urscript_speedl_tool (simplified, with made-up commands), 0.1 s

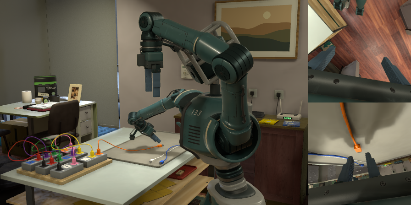R 8 585 2093, 61 70 37, -52 1 85, 28. L -8 162 1155, 0 100 0, 21 0 -98, 110. Base. Camera 633, 0 17 99, 100 1 0

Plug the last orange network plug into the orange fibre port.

right: speedl(in_tool([0.034, -0.001, 0.049, 0.01, -0.31, -0.01]), a=5)
right: rq_move(190)
left: speedl(in_tool([0.000, 0.000, 0.000, 0.00, 0.00, 0.00]), a=5)
left: rq_move(0)
set_base([0.000, 0.000, 0.00])
